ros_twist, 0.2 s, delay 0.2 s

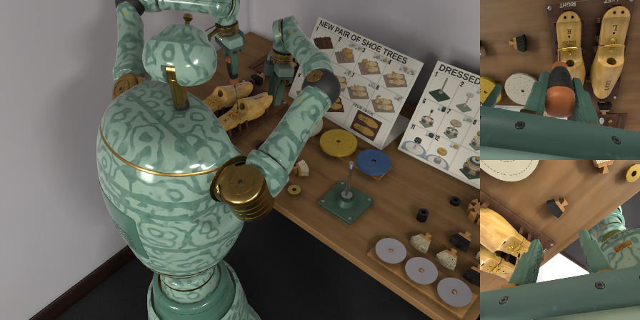R 449 87 1060, -23 1 -97, -41 -91 9, 50. L 409 238 1109, 0 -7 -100, 21 97 -7, 29. Base. Camera -345 -805 1982, 41 57 -71, 77 -63 -6

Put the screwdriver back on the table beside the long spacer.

right_twist: {linear: {x: 0.030, y: 0.003, z: 0.041}, angular: {x: 0.34, y: 0.16, z: -1.26}}
right_gripper: {position: 0.050}
left_twist: {linear: {x: 0.063, y: -0.115, z: -0.069}, angular: {x: -1.24, y: 0.00, z: 0.20}}
left_gripper: {position: 0.019}
cmd_vel: {linear: {x: 0.000, y: 0.000}, angular: {z: 0.00}}
